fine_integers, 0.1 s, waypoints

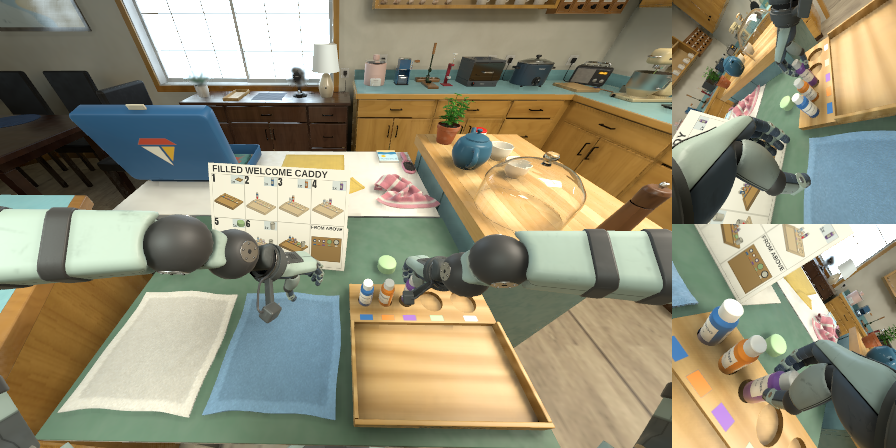R 443 -183 896, 0 -2 -100, 99 15 0, 24, tips 13 21 104, 17 55 105, 3 59 106, -11 50 102. L 399 65 952, 0 0 -100, -66 75 0, 47, tips 13 -9 104, 17 -69 106, 3 -69 106, -11 -69 102. Base. Head 0 42. Camera 137 -1 1373, 74 0 -67, 0 -100 0
44283,-18297,89598,20440,23717,-224,2389,1332,2052,10436,1732,5549,10528,301,5852,10550,-1090,4999,10170,39866,6483,95213,11039,-29367,1,4694,1277,-946,10450,1747,-6900,10568,285,-6899,10556,-1085,-6907,10241,0,0,0,-3,7336

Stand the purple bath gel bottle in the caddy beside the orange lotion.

44283,-17897,88798,20429,23711,-199,979,1445,4025,9836,1707,4568,10208,353,4968,10257,-1039,5022,10237,39799,6471,95218,11168,-29306,-7,4690,1292,-878,10445,1793,-6868,10566,289,-6906,10552,-1079,-6857,10231,-30,-9,-2,16,7333
